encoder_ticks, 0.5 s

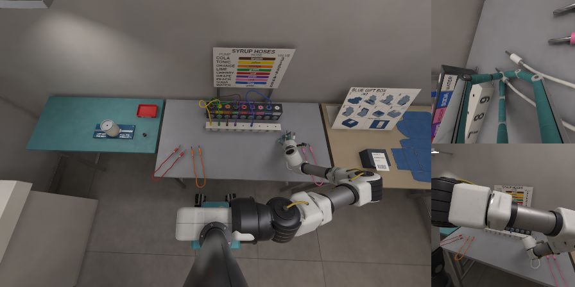R joints 62 73 -122 97 -25 -41 -46, 551 -497 18, 73 -22 -64, -61 19 -77, 8, tips 0 -7 197, 10 4 199, -13 4 199. Torso joints 519. Base. Head 0 68. Camera 31 -12 1168, 37 1 -93, 0 -100 -1
2748,2874,654,3148,1767,1586,1523,8,0,-7,197,10,4,199,-13,4,199,519,0,0,2048,2049,2821

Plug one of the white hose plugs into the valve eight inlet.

2818,2969,686,3253,1926,1680,1523,0,0,0,195,-10,-5,190,8,-3,191,520,0,0,2048,2049,2821
